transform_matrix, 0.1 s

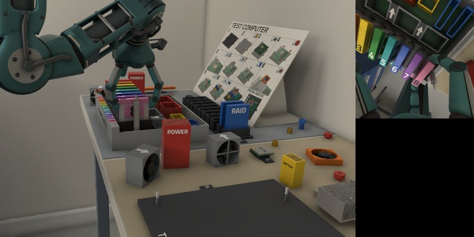R 240 218 104, -3 19 -98, 12 -97 -19, 123, tips 0 -116 131, 41 23 154, -40 23 154. Base. Camera 161 -608 331, 22 92 -32, 98 -22 3
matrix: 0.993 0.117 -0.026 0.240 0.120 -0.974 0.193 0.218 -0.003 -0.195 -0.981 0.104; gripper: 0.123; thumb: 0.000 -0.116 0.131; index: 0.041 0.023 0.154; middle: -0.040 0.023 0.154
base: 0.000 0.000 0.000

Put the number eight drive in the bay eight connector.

matrix: 0.993 0.118 -0.026 0.239 0.121 -0.974 0.191 0.217 -0.003 -0.193 -0.981 0.103; gripper: 0.108; thumb: 0.000 -0.116 0.132; index: 0.022 0.013 0.150; middle: -0.022 0.013 0.150
